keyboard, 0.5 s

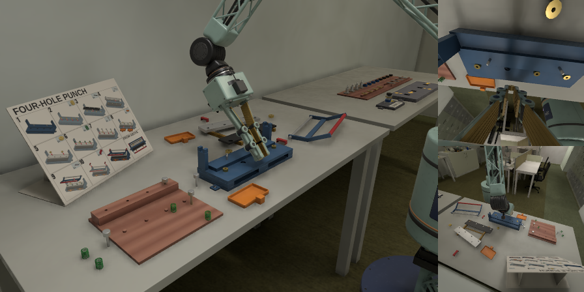R 117 407 928, 45 77 -46, 72 0 70, 14. Base. Camera 486, 0 39 92, 100 0 0

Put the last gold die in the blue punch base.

> a12 f9 w23 k13 l13 x4
